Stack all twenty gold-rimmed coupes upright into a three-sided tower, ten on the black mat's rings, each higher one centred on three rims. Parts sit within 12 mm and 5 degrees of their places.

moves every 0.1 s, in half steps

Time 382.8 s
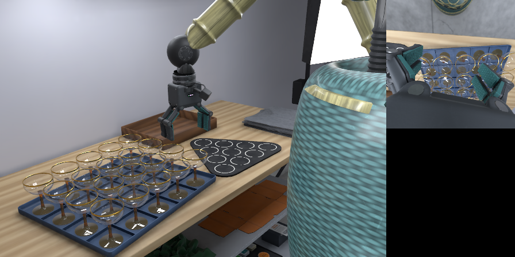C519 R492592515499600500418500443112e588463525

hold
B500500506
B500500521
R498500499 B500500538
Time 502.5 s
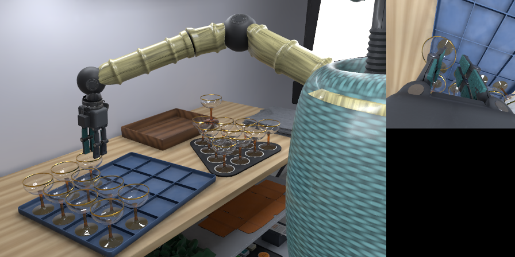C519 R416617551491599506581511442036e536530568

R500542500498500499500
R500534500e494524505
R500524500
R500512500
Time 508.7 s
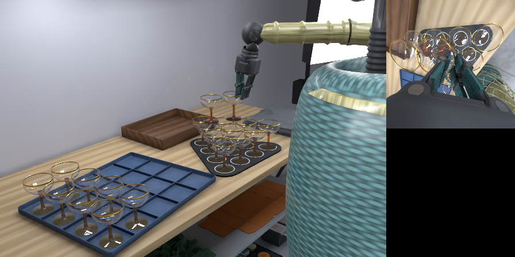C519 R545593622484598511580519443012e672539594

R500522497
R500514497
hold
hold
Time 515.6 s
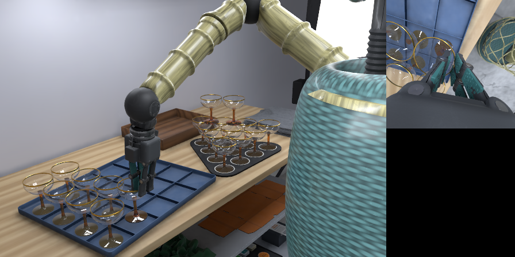C519 R462617489491599506581511442012e544507561

R518414533e557468523
R533426558e575472539
R546450580e586486551
R553468591e590496556
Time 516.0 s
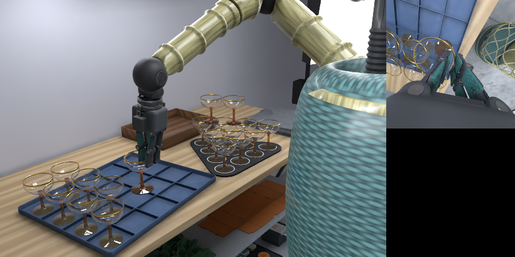C519 R468601500491599506581511442012e560502569

R555480595e593504556
R555482595e593506552
R555482595503500500500e596508548
R555482595e596510544
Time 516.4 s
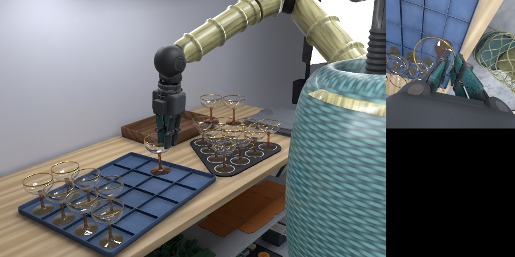C519 R480597520491599506581511442012e580503581

R553482594e598514542
R553482594e598516538
R555482595e601516535
R555482595502500501500e597520529
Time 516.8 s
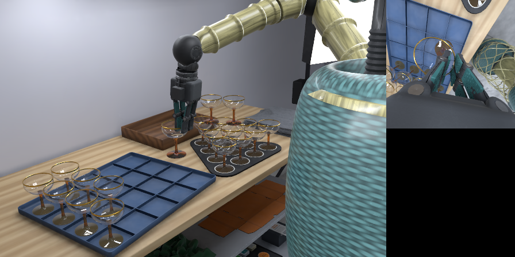C519 R491593541491599506581511442012e601507589

R554482597e596524527
R552482596e593526522
R552482596e589526516
R553482594e587528513
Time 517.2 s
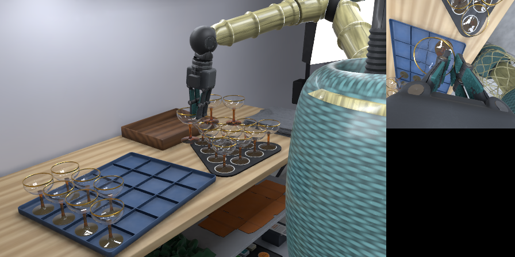C519 R503590562490599507581512442012e622513594

R555482595e583528510
R554480597e580530508
R554480597e575530504
R553484594e569530503
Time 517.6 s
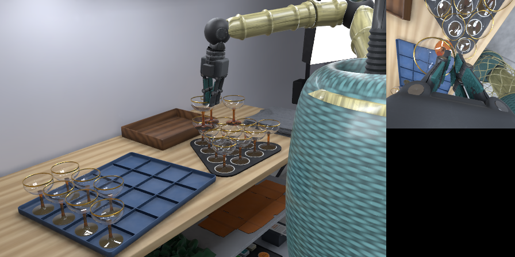C519 R515586582490599507581512442012e639520596

R552486593502500501500e565530502
R550490592e559530500
R542506579e546530501
R533522560e532528503
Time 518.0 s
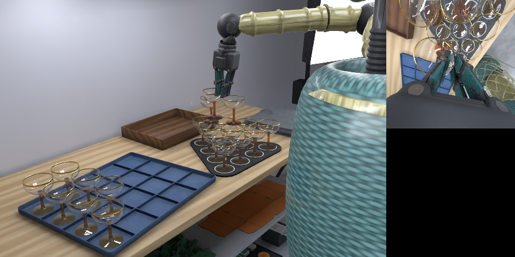C519 R526584601489599507581513442012e652526596

R519530536
R508528513
R502516501
hold
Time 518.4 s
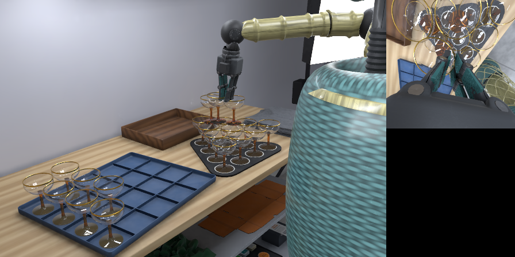C519 R528590606490599507581513442012e655530597

hold
R500510497
R501522498501500498500
R501530498
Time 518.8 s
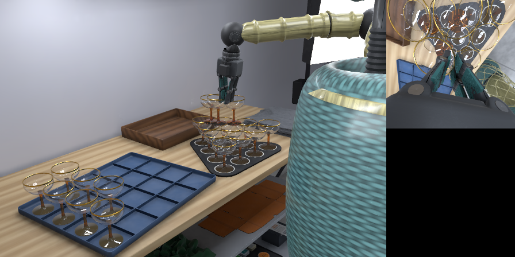C519 R529593606490599508581512442012e654530597

R500528497
R500520497
R501512498
R500506500
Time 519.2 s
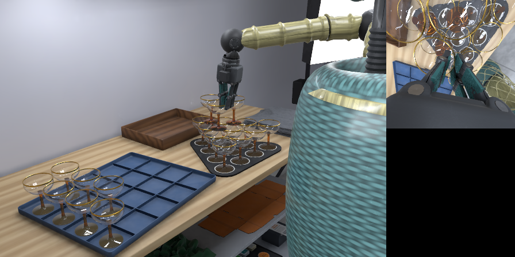C519 R529597606490599508581512442012e654531598

hold
R498500499
hold
R498502499500500500524
hold
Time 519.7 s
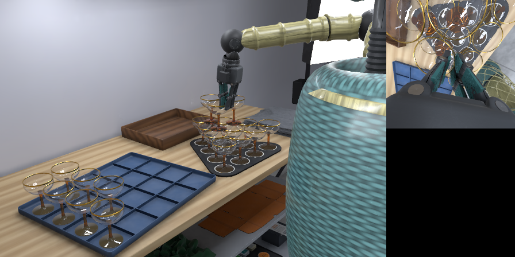C519 R529598606490599508581512442012e654531598

hold
hold
R501498498
hold
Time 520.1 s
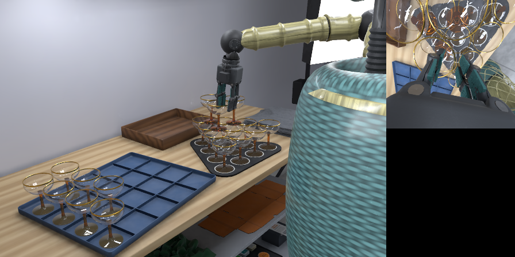C519 R529598606490599508581512442036e654531598

hold
hold
R498476499e501498498
R496454495e498490496
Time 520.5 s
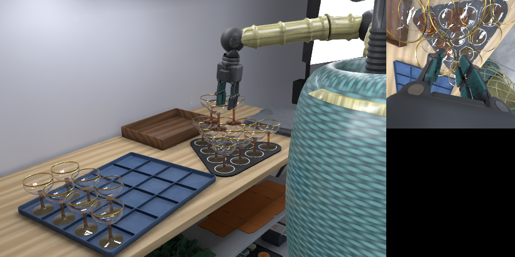C519 R529595606490599508581512442036e654531598

R478444472e479474495
R457450447e456460496
R438474429e437460499
R430500419e424464500
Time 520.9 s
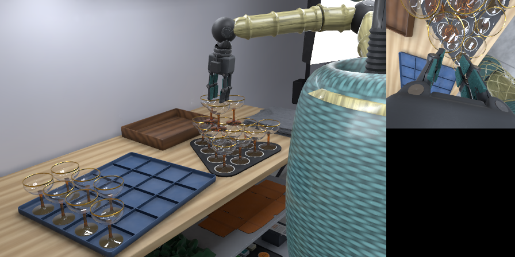C519 R519587594490599508581512442036e646524597

R428516415e417468500
R429518413e414470497
R428516412e410472495
R428516412e408474491
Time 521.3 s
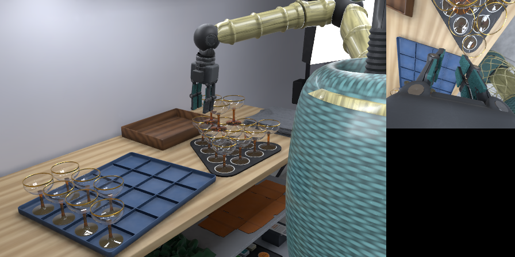C519 R503591576491599508581512442036e628517596

R428516415e408476488
R428516415497500500500e403478485
R427516413e401480481
R427518413e399484477
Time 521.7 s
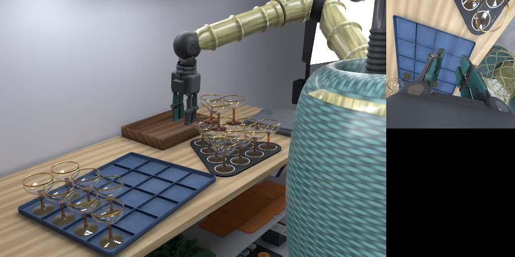C519 R488594557491599507581511442036e606512593

R428518415e399486473
R428516415e399488470
R427516413e399492465
R427516413500500500500e400494461
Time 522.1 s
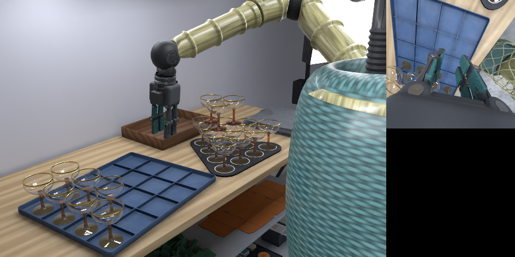C519 R472598539492599507581511442036e585509586

R428516415e402496458
R428516415e404500456
R428518415e406504453
R428518415e408506450
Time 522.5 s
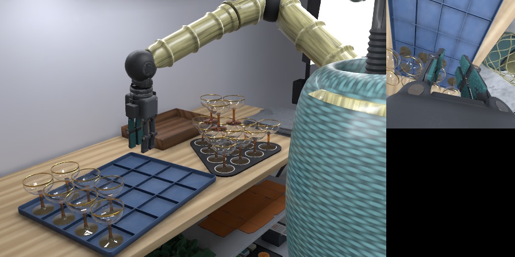C519 R457602521492599507581510442036e563509576

R430520416e412510447
R432526420e415514447
R446538435e428520456
R459546454
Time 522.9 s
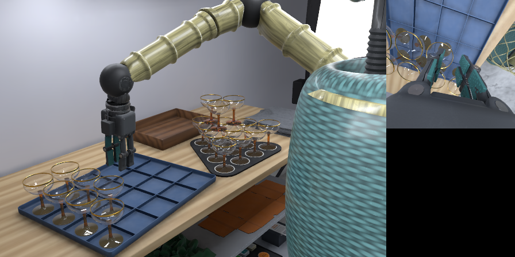C519 R444608505492599507581510442036e545511565

R479544475
R491532491
R500516497
hold
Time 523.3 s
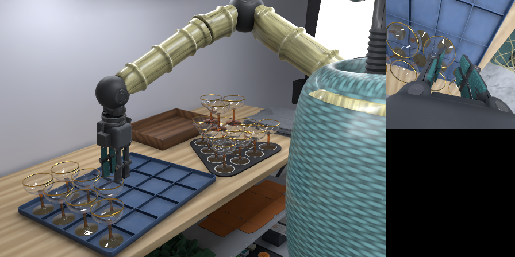C519 R442614502492599507581511442036e540514562

R500500500
hold
R500502500
R500514503
R500526503
R499538502e491522506
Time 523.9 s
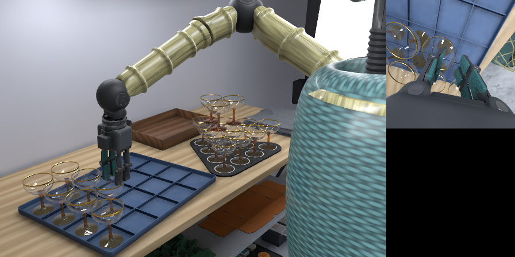C519 R442617503492599507581511442036e539515562

R498540499e490526507
R500534500e490518503
R500522500
R500512500
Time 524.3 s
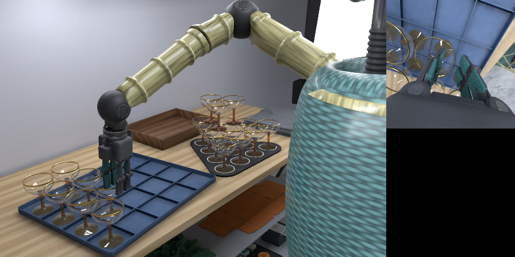C519 R442624503491599507581511442036e537519563

R500504500
hold
R501498498499500502464
hold
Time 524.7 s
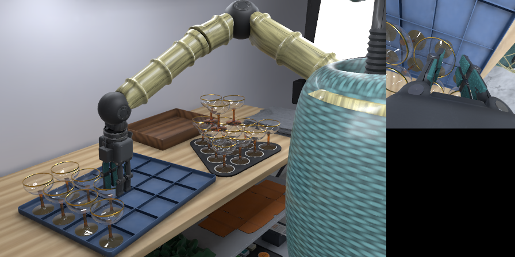C519 R442625503491599506581511442036e537520563

R500500500
hold
hold
hold
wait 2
